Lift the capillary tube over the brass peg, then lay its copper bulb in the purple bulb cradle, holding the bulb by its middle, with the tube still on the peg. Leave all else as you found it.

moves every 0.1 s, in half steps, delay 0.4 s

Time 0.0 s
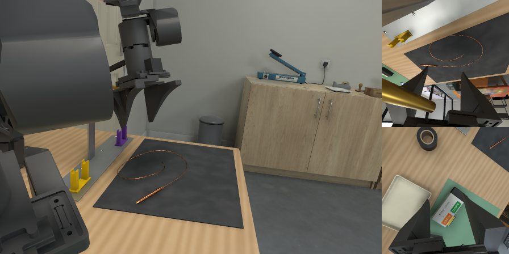C516 R459547309497591541574475562075 L478546402530593478567496575075

hold
L509494496506512500500
L524486490515530498494
L536480481526548497500
L544478471532560497495
L542482460537566494500
L538490448536570489493
L522500436533572485500
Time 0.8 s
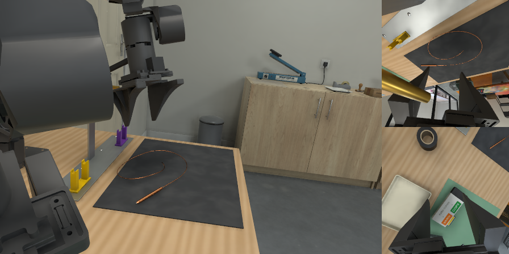C516 R459547309497591541574475562075 L481544400528594481578490562069

L508508427530572482494
L496524420524574482500
L489544416516576486496
L485566421509570490500
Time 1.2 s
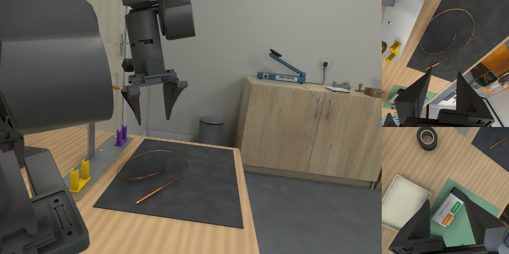C516 R459547309497591541574475562075 L488542391527596491595475520057

L486584432506560493500
L488580449501546496500
L487564465501532496500
L491540481501520498500
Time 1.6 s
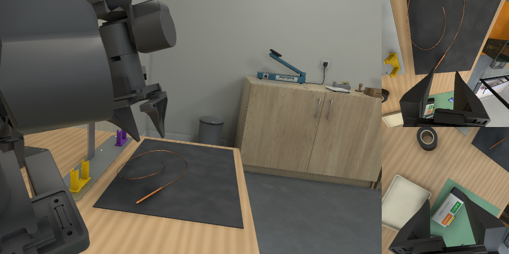C516 R459547309497591541574475562075 L487549376532594488590466472047

L494520492500508500497
L499506496500504500497
hold
hold
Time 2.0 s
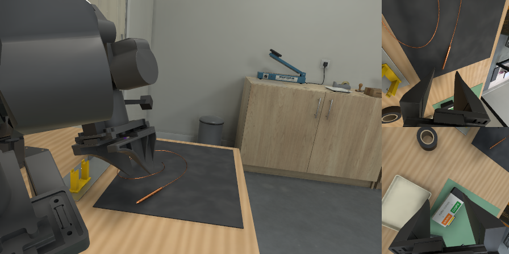C516 R459547309497591541574475562075 L484562369530593482579464451046

hold
L509512505498500499485
L518524509498500499476
L523530508
L521532508
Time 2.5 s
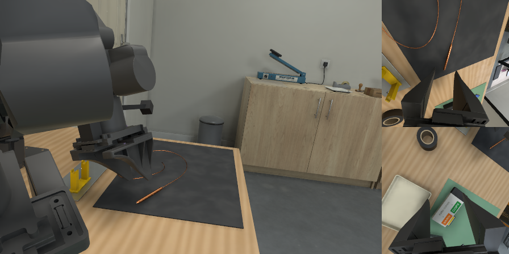C516 R459547309497591541574475562075 L484562368530593481579464450044

L513530504
L506526500
L502516499
hold
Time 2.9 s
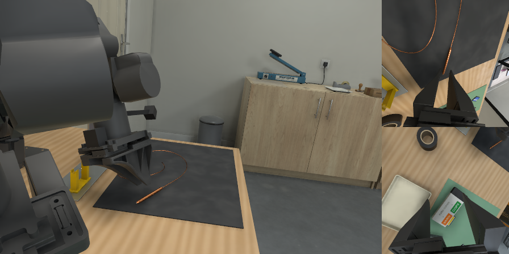C516 R459547309497591541574475562075 L487566370531593481579464451020

hold
L501504498500500500495
L501508498
L502508499500500500495
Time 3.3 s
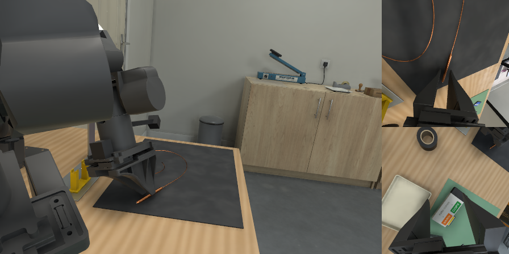C516 R459547309497591541574475562075 L489570370531593481579464451020

L502510499
L501508498500502500497
hold
L496506501499500502497
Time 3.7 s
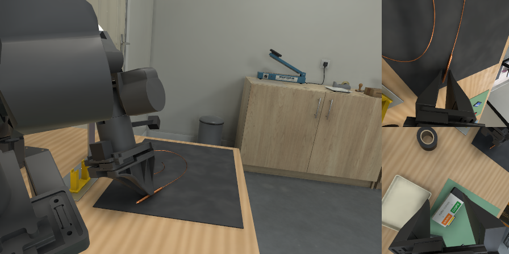C516 R459547309497591541574475562075 L489571370531593481579464451010

hold
hold
L496504501501500504505
L496490501
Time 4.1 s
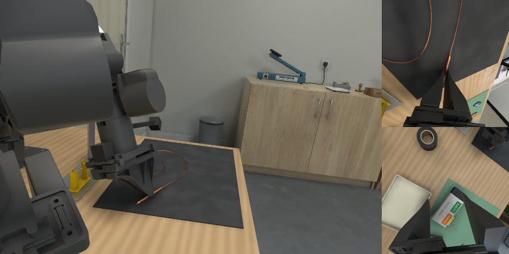C516 R459547309497591541574475562075 L489571370532593481578463450005

L495470503499496504500
L503444505493486502500
L514430508487472501500
L528432512481454501500
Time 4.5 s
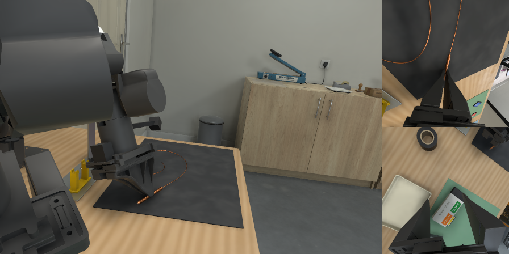C516 R459547309497591541574475562075 L489571370531593481579464450005

L537444517477442502500
L541452518475434501500
L540456520472432503500
L538458519472432503500
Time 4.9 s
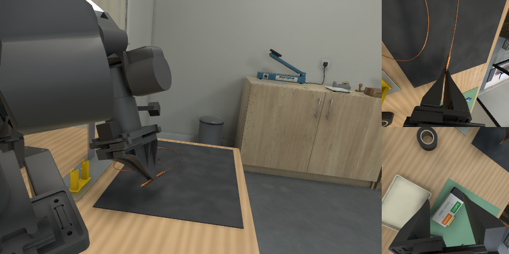C516 R459547309497591541574475562075 L492560371533592480586462466005

L536460519472430503500
L534462518474432503500
L534464520475432501500
L534464520473432501500
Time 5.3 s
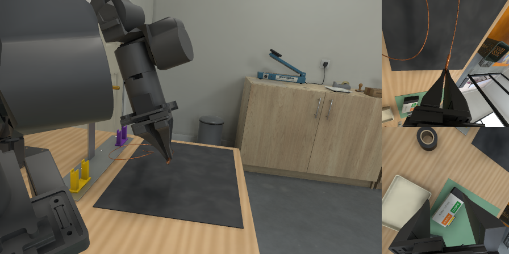C516 R459547309497591541574475562075 L500550375542589481590461518005

L535464522472430503500
L535464524470432502500
L534466528470432502500
L531468532470434502500
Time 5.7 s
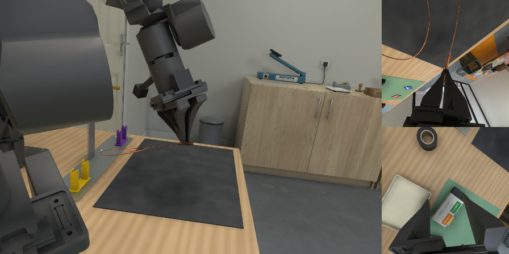C516 R459547309497591541574475562075 L506543379549586486573469561005

L528472535468434501500
L524476540465434498500
L523482544463436498500
L517488551460438495500
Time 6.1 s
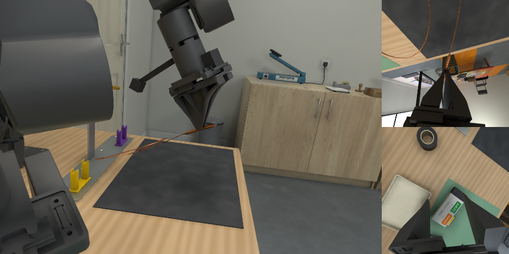C516 R459547309497591541574475562075 L512537383553585490545482588005

L513494556458440494500
L508500560457442492500
L502506565455446489500
L496512572452446486500
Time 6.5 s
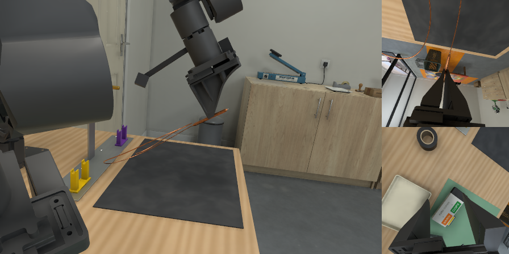C516 R459547309497591541574475562075 L516534393558581494500508600005

L493518577451448484500
L489520582451448484500
L485522583451448484500
L482522580451450482500
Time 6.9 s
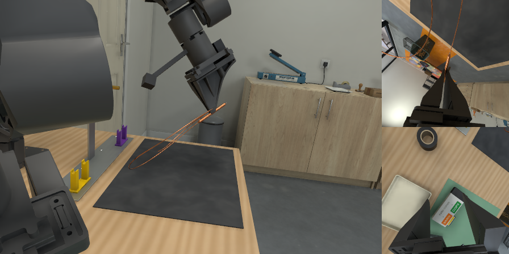C516 R459547309497591541574475562075 L516535404564576493471533590005

L476526578449450481500
L462526576448454479500
L443526575448458477500
L421526565455468477500
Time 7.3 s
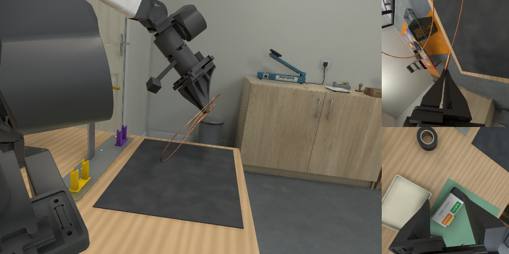C516 R459547309497591541574475562075 L514539419574567494450562561005

L407526549463478477500
L400524530469488479500
L403520518474494480500
L420512511482498482500
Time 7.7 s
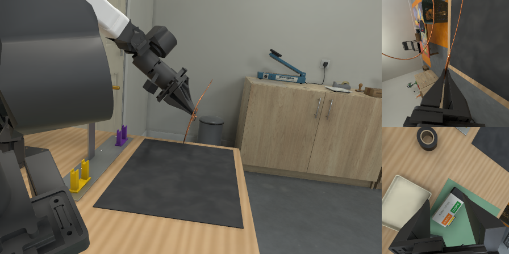C516 R459547309497591541574475562075 L504545433584554496448582524005

L444506507489498487500
L469500506
L489498503499500496500
hold
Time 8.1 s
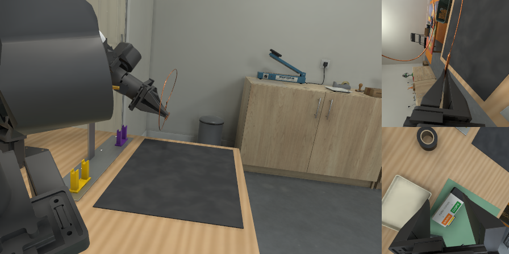C516 R459547309497591541574475562075 L486549437590543492458590506005

hold
hold
hold
hold
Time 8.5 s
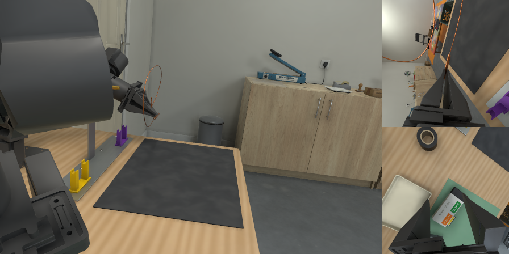C516 R459547309497591541574475562075 L482550438592539492461592504005

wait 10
L483500501501502496500
L463504504504502495500
L446506506506502493500
L440508508506504493500
L438510505506504493500
L443510505504502493500
L449512502
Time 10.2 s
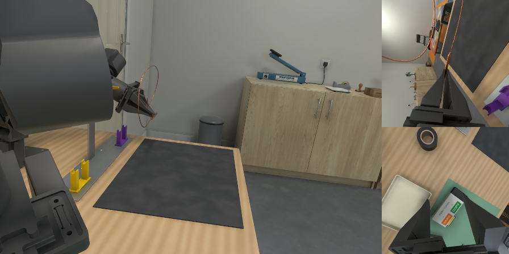C516 R459547309497591541574475562075 L478550438592538492462592505005

L456514500501500496500
L461516497
L468516497
L480510498
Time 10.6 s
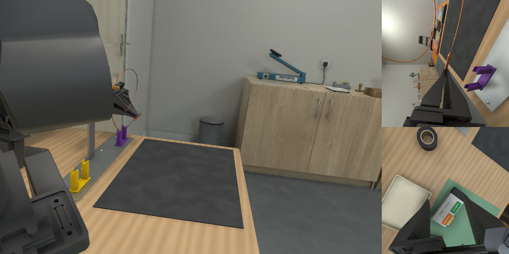C516 R459547309497591541574475562075 L467553439593535492465593509005

hold
hold
hold
hold
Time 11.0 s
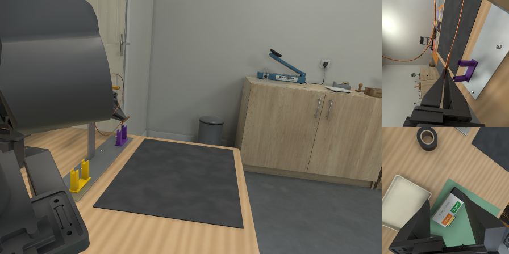C516 R459547309497591541574475562075 L460556439593535492466594510005

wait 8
L498506501
L495514505498498499500
L497518503
L499518502
L500518500
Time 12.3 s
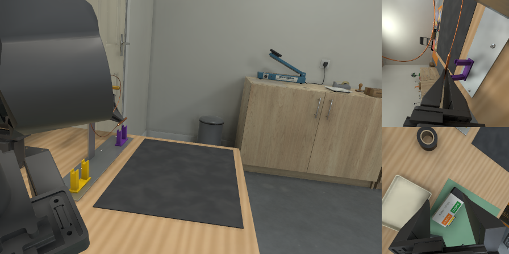C516 R459547309497591541574475562075 L459557439593535492466593510005

L502516501
L504512501
L504512501
L504510501
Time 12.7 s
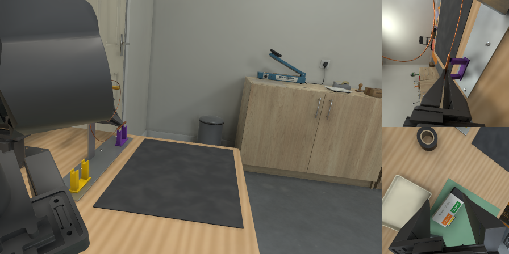C516 R459547309497591541574475562075 L459560440593535492466593509005

hold
hold
L499504502501500502514
hold
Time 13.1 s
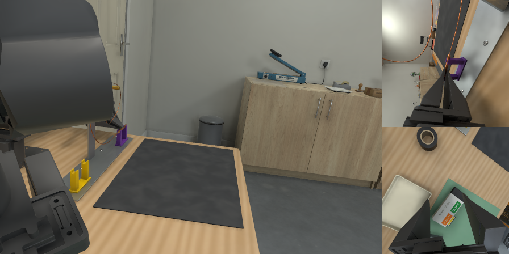C516 R459547309497591541574475562075 L460562440594534492467594509005

hold
L502504501
L499502502
L489498501
L479492502499500502505
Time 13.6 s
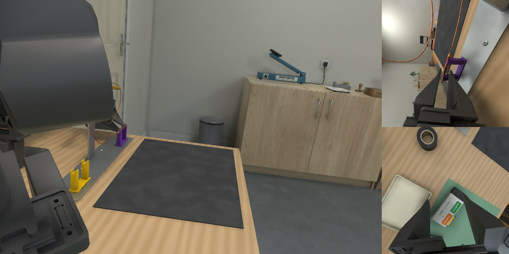C516 R459547309497591541574475562075 L460562440594534492466594509019

L467484507
L460476516501500504522
L465464529503500513500
L471454544503500519521
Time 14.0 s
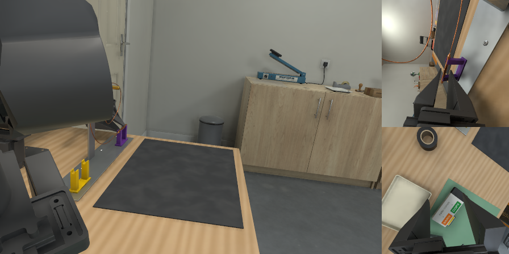C516 R459547309497591541574475562075 L459562440594535493466594509021

L477450552502500523500
L483452551502502523509
L488462542501502519500
L491472531501500513500
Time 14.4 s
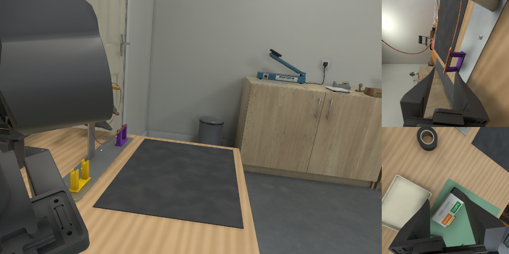C516 R459547309497591541574475562075 L452557444592540493461592509056

L493484517500500508500
hold
hold
hold
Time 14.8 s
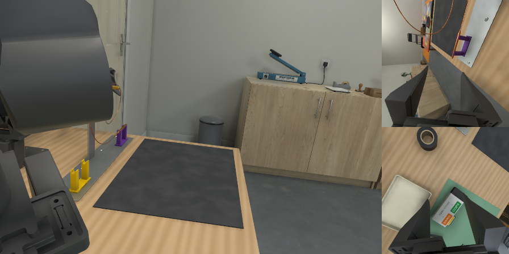C516 R459547309497591541574475562075 L449549453586551493449586511075

hold
hold
hold
hold
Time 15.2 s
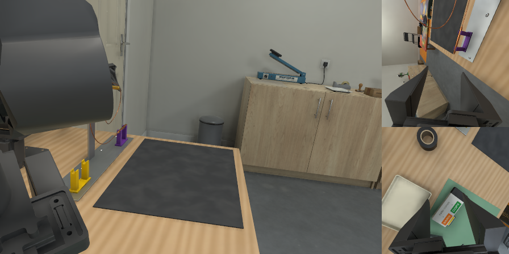C516 R459547309497591541574475562075 L449547455584553494447584511075

hold
hold
hold
hold
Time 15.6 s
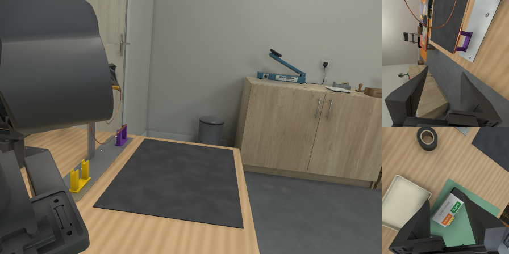C516 R459547309497591541574475562075 L449547455584553494447584511075

hold
hold
hold
hold
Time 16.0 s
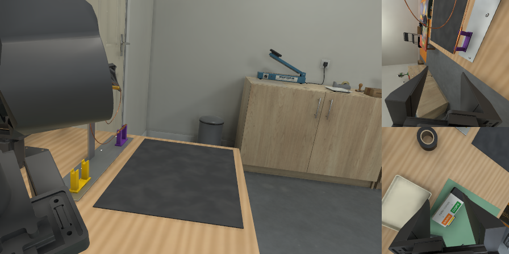C516 R459547309497591541574475562075 L449547455584553494447584511075

done
